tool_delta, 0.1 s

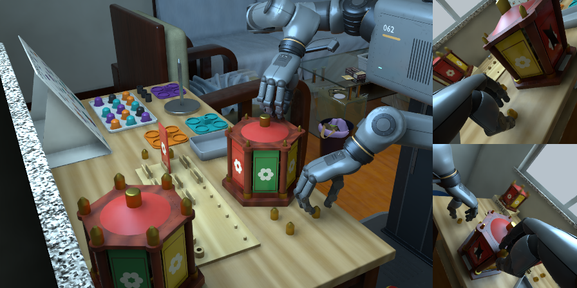R 142 456 999, -5 100 -7, -60 -9 -79, 16, tips 17 29 123, 25 61 125, 6 62 124, -14 60 121. L 202 586 804, -7 100 -1, 100 7 6, 30, tips 16 -23 124, 26 -70 125, 6 -69 125, -14 -66 121. Base. Camera 627, -1 48 88, 100 3 0

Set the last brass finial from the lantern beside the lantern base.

R500500500500500500495t500503500i500500499m500495500r500495500 L500497452500503500505t500502500i500496500m500496500r499493500 B500500500
